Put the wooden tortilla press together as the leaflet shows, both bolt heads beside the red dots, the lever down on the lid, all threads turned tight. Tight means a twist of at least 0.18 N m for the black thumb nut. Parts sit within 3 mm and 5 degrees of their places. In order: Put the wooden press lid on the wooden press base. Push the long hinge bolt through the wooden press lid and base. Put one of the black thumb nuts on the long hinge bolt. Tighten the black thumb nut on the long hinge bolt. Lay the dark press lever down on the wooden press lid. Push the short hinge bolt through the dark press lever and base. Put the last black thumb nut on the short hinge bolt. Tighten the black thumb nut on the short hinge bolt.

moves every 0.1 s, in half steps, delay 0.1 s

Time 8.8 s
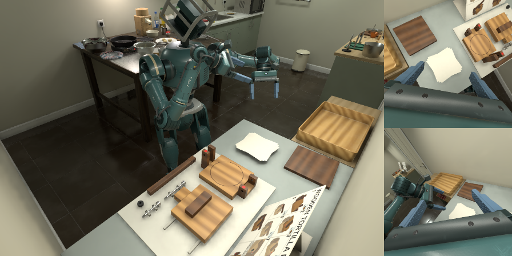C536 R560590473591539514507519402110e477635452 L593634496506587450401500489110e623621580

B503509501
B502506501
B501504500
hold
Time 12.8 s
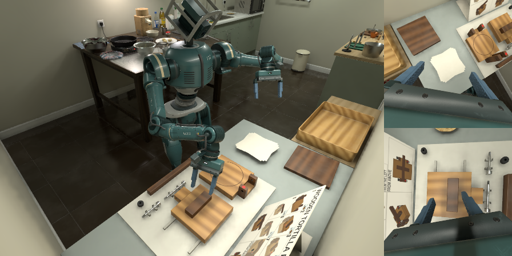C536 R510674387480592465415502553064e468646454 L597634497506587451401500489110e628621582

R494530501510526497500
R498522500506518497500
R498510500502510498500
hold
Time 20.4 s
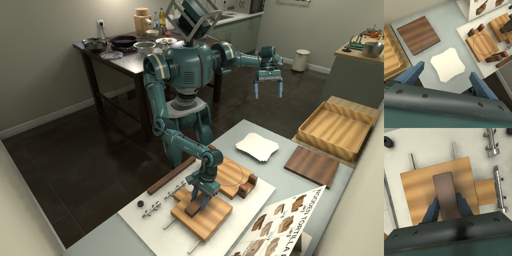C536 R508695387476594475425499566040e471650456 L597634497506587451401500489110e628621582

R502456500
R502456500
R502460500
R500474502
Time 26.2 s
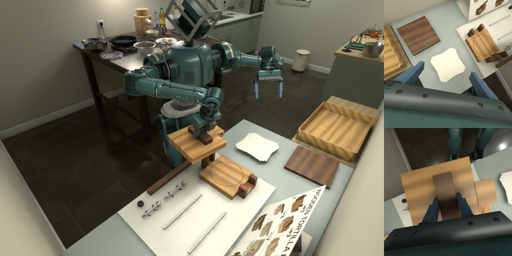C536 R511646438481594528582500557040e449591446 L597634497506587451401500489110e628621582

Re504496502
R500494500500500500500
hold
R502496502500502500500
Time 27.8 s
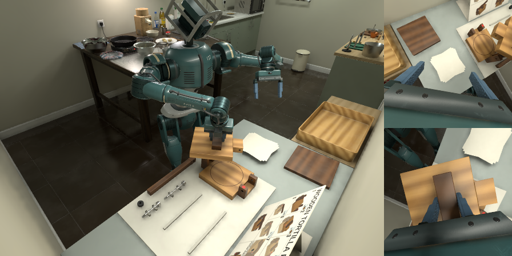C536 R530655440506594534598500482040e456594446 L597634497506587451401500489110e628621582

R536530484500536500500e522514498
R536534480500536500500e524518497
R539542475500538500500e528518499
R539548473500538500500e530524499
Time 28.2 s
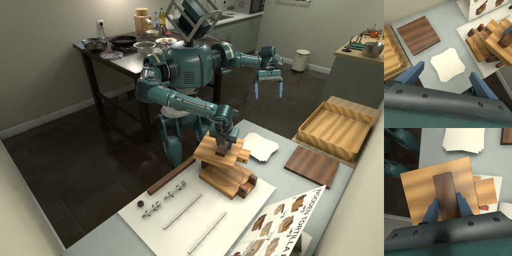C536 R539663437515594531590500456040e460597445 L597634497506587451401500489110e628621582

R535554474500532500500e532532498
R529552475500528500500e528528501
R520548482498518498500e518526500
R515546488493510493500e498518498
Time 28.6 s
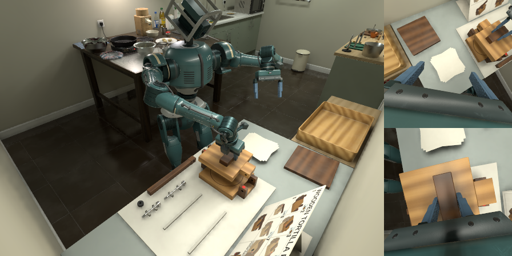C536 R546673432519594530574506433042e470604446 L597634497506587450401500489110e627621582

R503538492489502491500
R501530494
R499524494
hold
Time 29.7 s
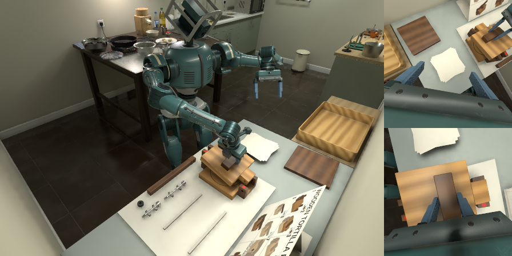C536 R548675431520593530573506432043e471605446 L597634497506587450401500489110e628621582

R501492494
R503488494
R504484496496500496490
R502480498498500496490
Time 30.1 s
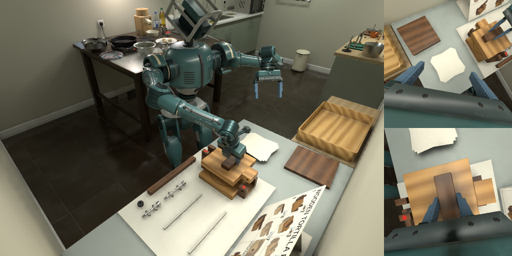C536 R548674430522594526573501432040e468603446 L597634497506587451401500489110e628621582

R500486500500498498490
R500492500
hold
hold
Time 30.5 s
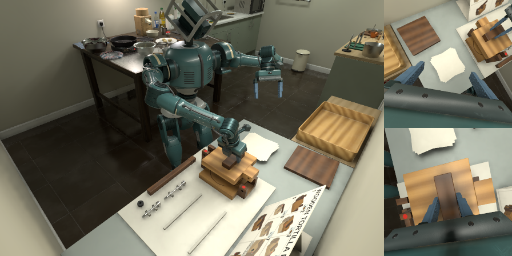C536 R548673430523594525573500432040e468603446 L597634497506587451401500489110e628621582

hold
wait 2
R498502500502502500500
R496510500
R494518501502500502500
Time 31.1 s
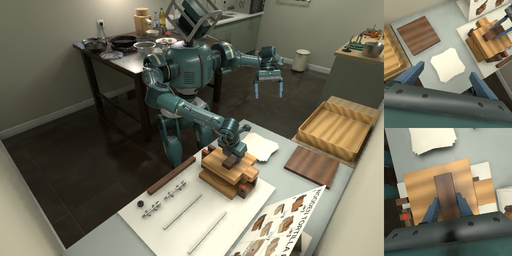C536 R548673430524594526573500432040e468603446 L597634497506587451401500489110e628621582

R494520501504500502500
R494518501
R496514500
R498516502
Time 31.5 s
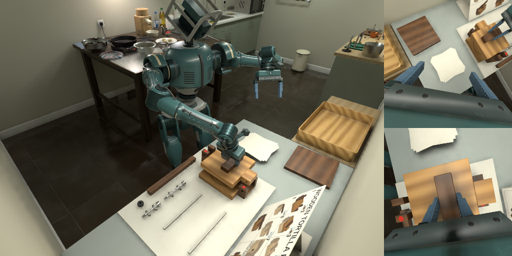C536 R547678430523593527573502431040e468606445 L597634497506587451401500489110e628621582

R500520502
R500524500e506508501
R498528500e504510502
R496526500e504512500
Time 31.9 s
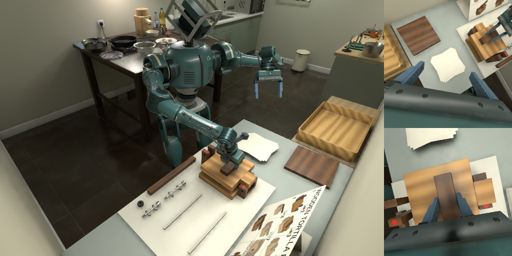C536 R547683430523593527573502431040e469609445 L597634497506587451401500489110e628621582

R496520500
R500506500
hold
hold
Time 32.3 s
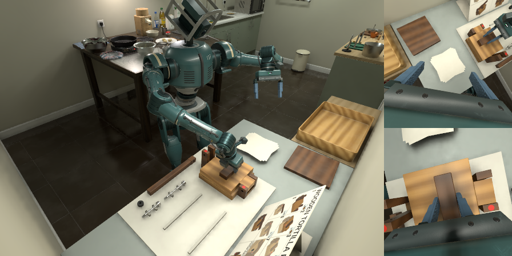C536 R547688430523593527573502432040e470611445 L597634497506587451401500489110e627620582

hold
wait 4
R498496500498500500500
R498496502
R498496502
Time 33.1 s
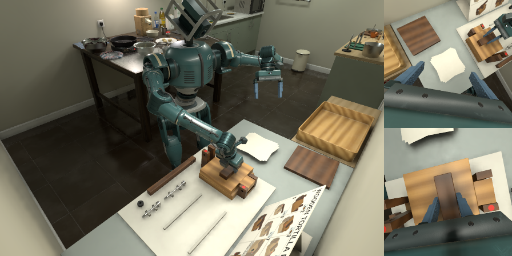C536 R547688430523594526573501432040e469611445 L597634497506587451401500489110e627620582

R500498500500500498500
R500502500500500498524
R500502502500500500500
hold
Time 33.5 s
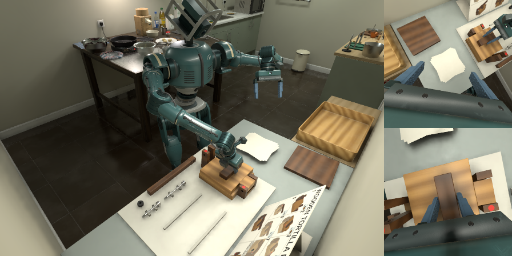C536 R547689430524594526573500431047e469611445 L597634497506587451401500489110e627620582

hold
R498502500
hold
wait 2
R500490500
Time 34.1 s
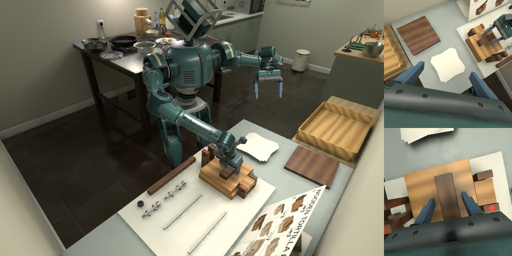C536 R547689430524594526573501432064e469611445 L597634497506587451401500489110e627621582

R500478500
R500462500
R498452500500498500500
R500440500
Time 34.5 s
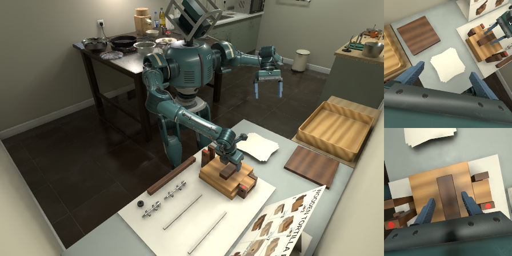C536 R547683430524594526573501432064e468609445 L597634497506587451401500489110e627621582

R500434502e492460503
R500444500
R500460500
R500478500
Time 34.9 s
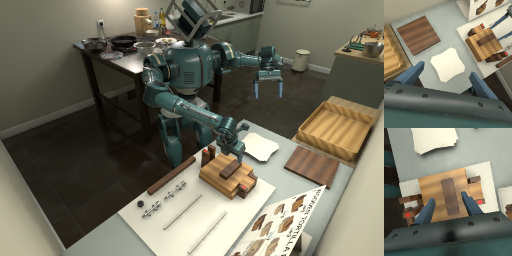C536 R547671430524594526573500432064e466602445 L597634497506587450401500489110e628621582

hold
hold
hold
B500500497
B500500486
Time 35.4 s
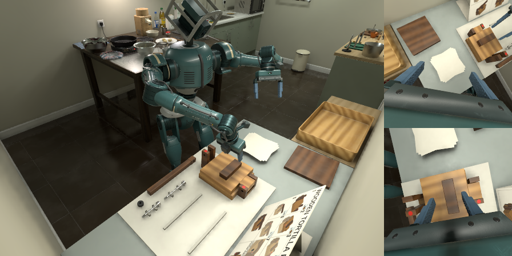C536 R547669430523594526573501432064e466601446 L597634497506587450401500489110e628621582

B500500472
B499501457
B499501445
B499501435
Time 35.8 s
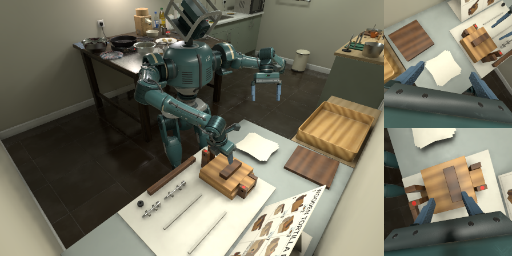C536 R531669426526594523565501424064e453601450 L589634486500587450400500501110e629621566

B500501429
B500501427
B499501428
B499501431
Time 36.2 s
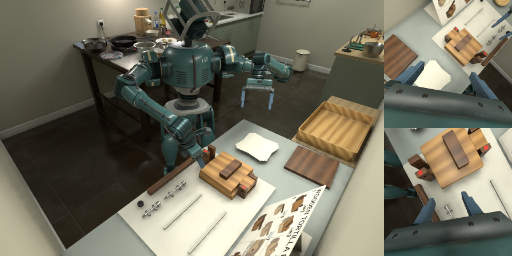C536 R505669421530594518549501413064e435601459 L573634470491587451402500520110e628621545

B499501438
B499501448
B500501461
B500501475
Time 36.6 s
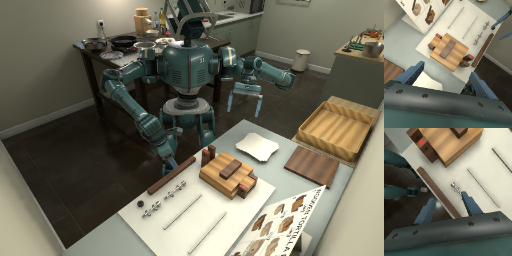C536 R480669423533594512533501406064e417601472 L556634458482587454407500536110e623621521

B500500489
hold
hold
hold
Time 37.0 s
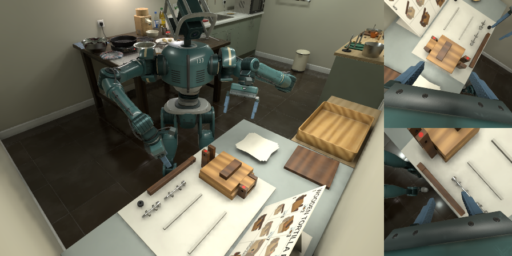C536 R476669423533594511530501405064e413601476 L553634456481587454408500539110e621621515

hold
hold
R504506502500496504497
R510512501499492510500
R516520502498486518495
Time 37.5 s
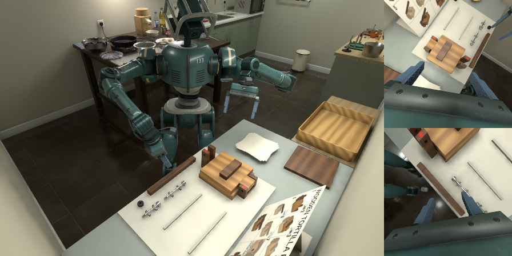C536 R476669423532594512531501405061e414601476 L553634456481587454408500539110e621621515

R520526502499480524489
R525530503499476528500
R524530501497476529494
R524530501495478527500
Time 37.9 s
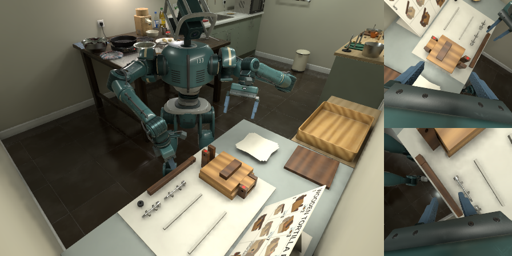C536 R481674424515598514544506410050e426601473 L553634456481587454408500539110e621621515

R524530501493478527494
R524530501491478527500
R524528499491478525495
R524528497491478525500
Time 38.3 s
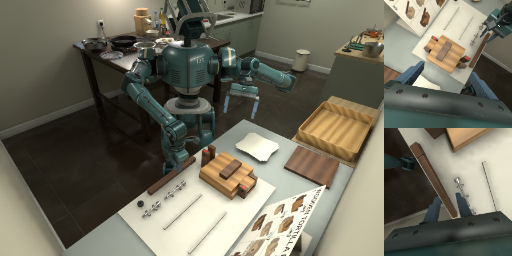C536 R486681424493599510556512418038e440603471 L553634456481587454408500539110e621621515

R524528497491476525500
R524528497489476525500
R524526497487478524500
R520520498490484519500e539524510
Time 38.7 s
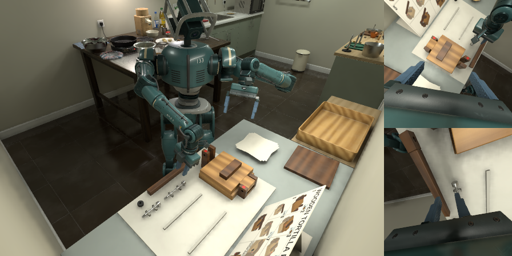C536 R491687424474596500567518428033e454607472 L553634456481587454408500539110e621621515

R514512498493490513500e521520508
R506506499496494504500
hold
hold
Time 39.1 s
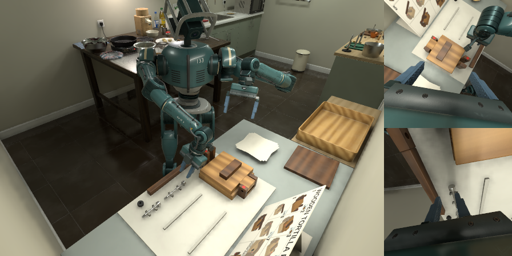C536 R494690423465593491571521433033e460611474 L553634456481587454408500539110e621621515

hold
hold
R500512498
R498526496498498502500
R498540496e504542502
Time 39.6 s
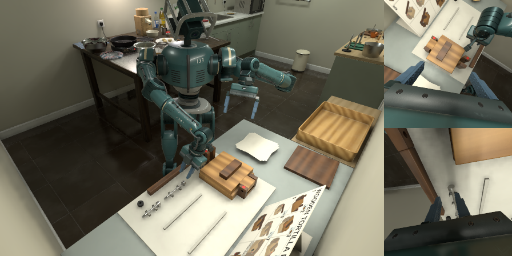C536 R494691423465593491572521433033e460612474 L553634456481587454408500539110e621621515

R497546494e504550504
R497544494e507542507
R500532496498498500500e505528506
R500524500
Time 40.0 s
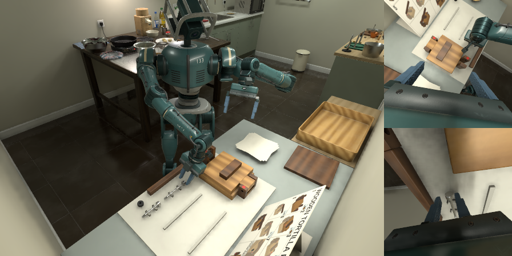C536 R494700422464593490572521434033e461620475 L553634456481587454408500539110e621621515

R498520500500500500500
R500516498
R500510500
R500510500500500500495
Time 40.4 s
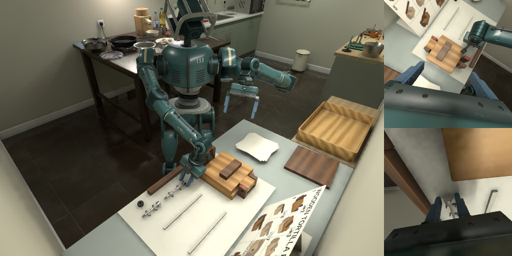C536 R493703422464593490572521434032e462624475 L553634457481587454408500539110e621621515

hold
R496510502502500502495
hold
R496508504502500500495
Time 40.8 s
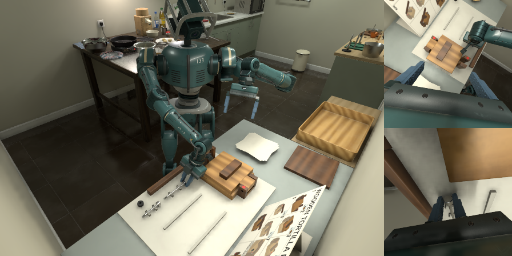C536 R494703421464593489572520434023e463624475 L553634457481587454408500539110e621621515

hold
R496508504502500502495
hold
R496502504
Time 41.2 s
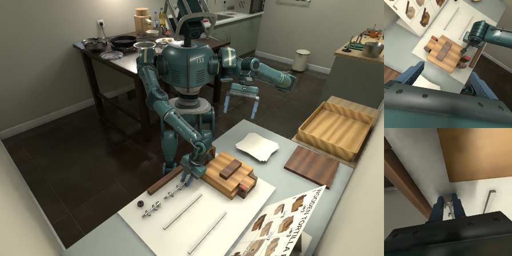C536 R494703421465593489572520434021e462624475 L553634456481587454408500539110e621621515

R496492504
R496474504
R498454500
R500452500
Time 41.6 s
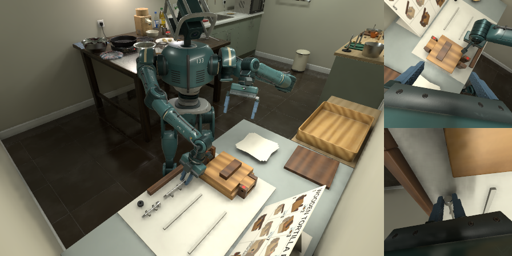C536 R493699422464593490572521434021e460620474 L553634456481587454408500539110e621621515

R500462500
R500478500
hold
R500498500
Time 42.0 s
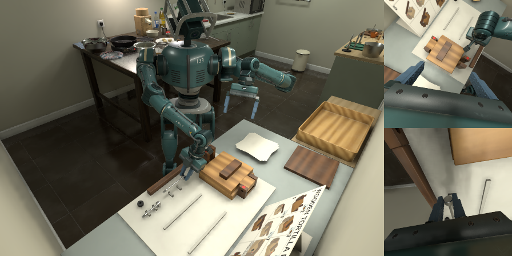C536 R493693422464593490572521434021e459617473 L553634456481587454408500539110e621621515

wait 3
R500480500
R500460500
R500452500
R500456500e494470497
